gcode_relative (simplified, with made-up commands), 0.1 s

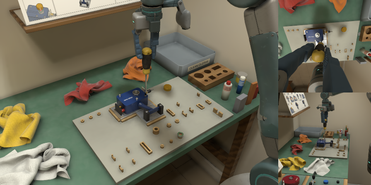R 585 -128 255, -3 1 -100, -46 -89 1, 32. Base. Camera 13 436 695, 59 -53 -60, -66 -75 0

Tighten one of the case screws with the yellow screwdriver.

G91 G1 X-1.1 Y0.4 Z-0.4 A0.2 B0.3 C-5.0 S23.2
